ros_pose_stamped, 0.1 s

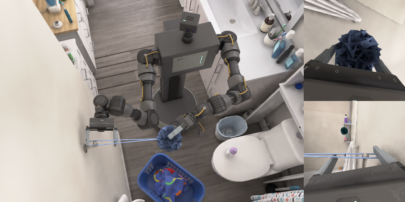R 563 -561 1501, 98 -13 13, -16 -95 28, 110. L 606 -257 1478, 43 -90 -2, 15 5 99, 106. Camera 853 -361 2559, -38 6 -92, 24 97 -4
right_pose: {position: {x: 0.5625, y: -0.5612, z: 1.5013}, orientation: {x: 0.656, y: 0.053, z: 0.737, w: 0.155}}
right_gripper: {position: 0.1100}
left_pose: {position: {x: 0.6058, y: -0.2575, z: 1.4777}, orientation: {x: 0.682, y: 0.210, z: 0.102, w: 0.693}}
left_gripper: {position: 0.1059}

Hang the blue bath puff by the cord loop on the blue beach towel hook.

right_pose: {position: {x: 0.5682, y: -0.5755, z: 1.4828}, orientation: {x: 0.671, y: 0.022, z: 0.730, w: 0.126}}
left_pose: {position: {x: 0.6041, y: -0.2581, z: 1.4751}, orientation: {x: 0.684, y: 0.211, z: 0.100, w: 0.692}}
left_gripper: {position: 0.0970}
